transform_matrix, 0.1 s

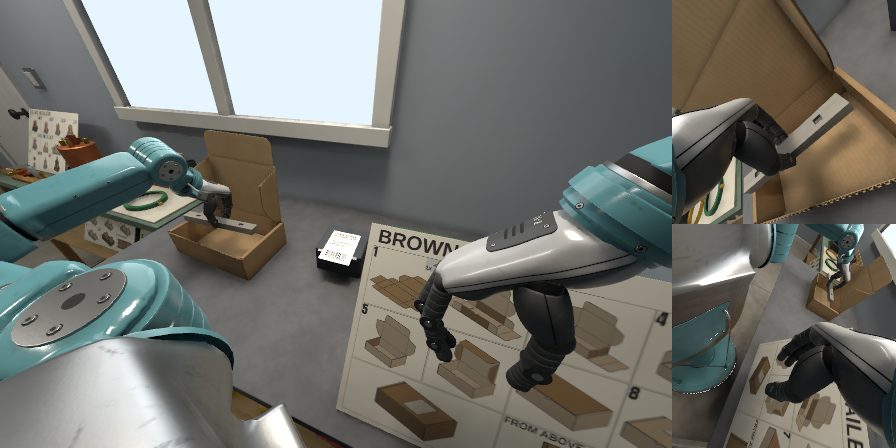R 337 62 1037, -7 -28 -96, -25 93 -26, 40, tips 15 20 125, 21 74 126, 4 75 125. L 248 649 906, -10 9 -99, -79 -61 3, 18, tips 10 -30 124, 16 -63 125, 4 -64 125. Base. Head 51 35. Camera 180 68 1249, 51 64 -58, 78 -62 0
right matrix: -0.966 -0.248 -0.068 0.337 -0.220 0.934 -0.281 0.062 0.133 -0.257 -0.957 1.037; gripper: 0.040; thumb: 0.015 0.020 0.125; index: 0.021 0.074 0.126; middle: 0.004 0.075 0.125
left matrix: 0.599 -0.794 -0.100 0.248 -0.790 -0.607 0.085 0.649 -0.128 0.028 -0.991 0.906; gripper: 0.018; thumb: 0.010 -0.030 0.124; index: 0.016 -0.063 0.125; middle: 0.004 -0.064 0.125
base: 0.000 0.000 0.000
head: 0.898 0.618

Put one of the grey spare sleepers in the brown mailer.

right matrix: -0.966 -0.248 -0.068 0.337 -0.220 0.934 -0.281 0.062 0.134 -0.257 -0.957 1.037; index: 0.021 0.075 0.126
left matrix: 0.535 -0.843 -0.064 0.276 -0.838 -0.539 0.086 0.659 -0.107 0.008 -0.994 0.884; gripper: 0.003; thumb: 0.016 -0.066 0.108; index: 0.020 -0.037 0.114; middle: 0.004 -0.051 0.120
head: 0.895 0.618
